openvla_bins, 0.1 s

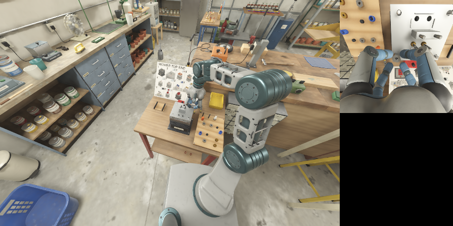R 155 -57 753, 0 60 80, -45 -71 54, 31, tips 0 -25 157, 25 0 157, 0 25 157, -25 0 158. Base. Camera 749, 0 -60 -80

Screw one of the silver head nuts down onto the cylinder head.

128 128 128 128 104 95 50 128 128 128 128 128 128 128 128 128 128 128 128 128 128 128
